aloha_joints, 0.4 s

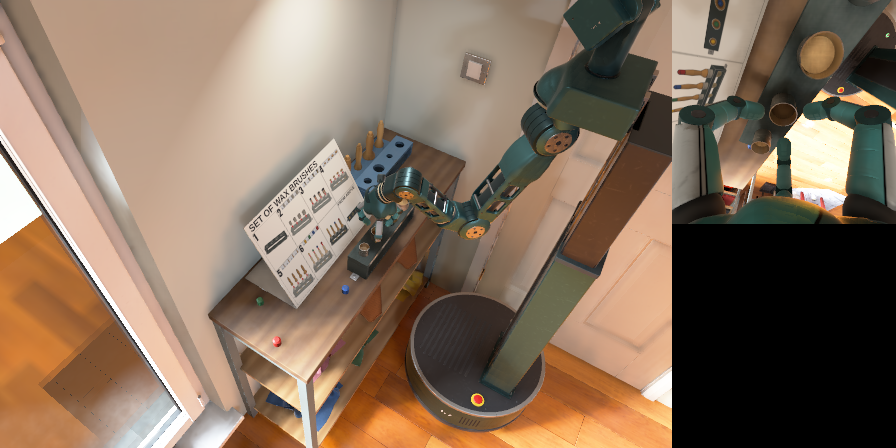R joints -39 14 124 -25 -104 -153, 400 198 112, 0 0 -100, -100 2 0, 49, tips 0 -33 140, 29 16 140, -28 16 140. Torso joints 690. Base. Camera 18 1042 1233, 34 -54 -77, -84 -54 1
[-0.674, 0.247, 2.157, -0.437, -1.808, -2.678, 0.33, 0.000, -0.033, 0.140, 0.029, 0.016, 0.140, -0.028, 0.016, 0.140, 0.690, 0.000, 0.000, 0.000]

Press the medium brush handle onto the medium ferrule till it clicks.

[-0.674, 0.247, 2.157, -0.437, -1.807, -2.678, 0.98, 0.000, -0.082, 0.153, 0.071, 0.041, 0.153, -0.071, 0.041, 0.153, 0.690, 0.000, 0.000, 0.000]
